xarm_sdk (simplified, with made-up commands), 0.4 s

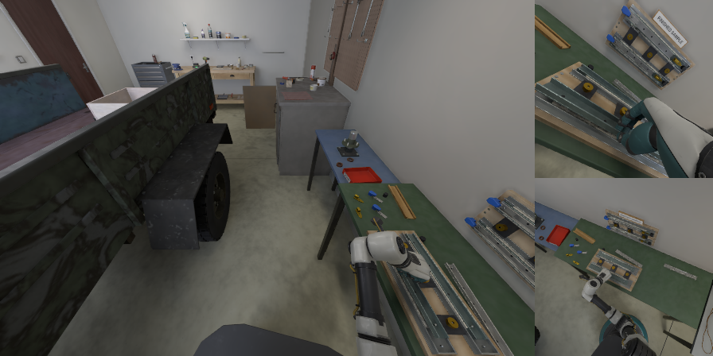R 424 -381 66, 2 -15 -99, 14 -98 15, 0, tips 15 42 123, 24 53 125, 7 54 125, -10 43 56, -22 41 51. Base. Camera 76 13 698, 75 16 -64, 20 -98 0
arm.set_servo_cartesian([424.0, -380.7, 66.0, 171.3, 0.1, 8.2])
arm.set_gripper_position(0)
arm.move_thumb(14.9, 42.1, 123.2)
arm.move_index(24.1, 52.6, 125.2)
arm.move_middle(6.7, 53.7, 125.2)
arm.move_ring(-9.8, 43.1, 55.7)
arm.move_little(-21.8, 41.4, 50.7)
base.move(0.0, 0.0, 0.0)

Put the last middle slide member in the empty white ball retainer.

arm.set_servo_cartesian([425.2, -386.5, 52.9, 171.2, 0.0, 8.1])
arm.move_thumb(21.5, 79.4, 101.1)
arm.move_index(17.8, 30.4, 113.2)
arm.move_middle(3.8, 31.8, 110.3)
arm.move_ring(-9.9, 43.4, 55.5)
arm.move_little(-21.1, 40.6, 51.1)
base.move(0.1, -0.1, 0.0)
